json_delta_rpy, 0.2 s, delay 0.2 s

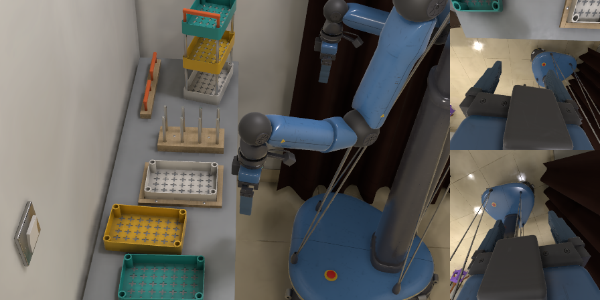R 230 -211 162, 0 0 -100, 0 -100 0, 94. L 385 427 204, 0 0 -100, 0 -100 0, 94. Base. Camera 299 1355 1264, 12 -71 -70, -98 -19 3

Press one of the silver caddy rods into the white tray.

{"base": {"forward": 36.2, "left": 0.5, "turn_left": 3.5}}
